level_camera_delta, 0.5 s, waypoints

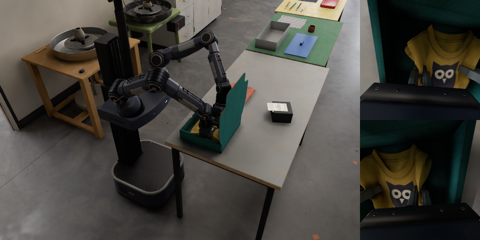R 118 1193 1257, 12 97 20, -48 23 -85, 8. L 186 1194 1374, -11 97 -19, -49 -22 -84, 8. Base. Camera 1221, -2 65 76, 100 4 0

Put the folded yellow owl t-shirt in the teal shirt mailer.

R497495495499500501531 L503496504502500499531 B500500500
